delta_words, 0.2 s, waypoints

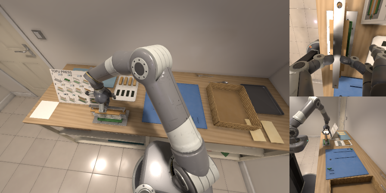R -273 708 407, -1 100 -10, 10 10 99, 14, tips 0 -21 159, 30 95 177, 0 15 161, -30 94 176. Base. Head 10 55. Camera 873, 0 82 57, 100 0 0

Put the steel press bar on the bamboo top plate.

R left 4 up 2 away 1 tipaway 0 close 14t500517489i500500500m500476484r500500500 B500500500
